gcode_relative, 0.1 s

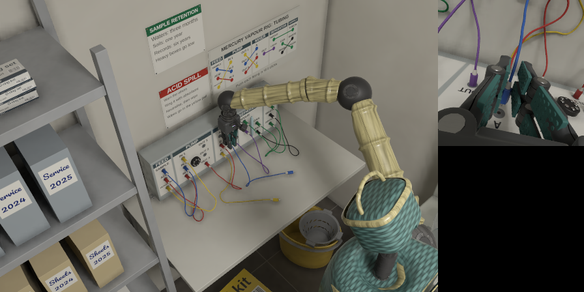R 885 -199 184, 5 0 -100, 7 100 0, 13. Base. Camera -166 687 1539, 56 -44 -71, -67 -74 -7

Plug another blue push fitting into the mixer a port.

G91 G1 X1.2 Y-0.7 Z0.1 A0.0 B0.0 C0.0 S0.0
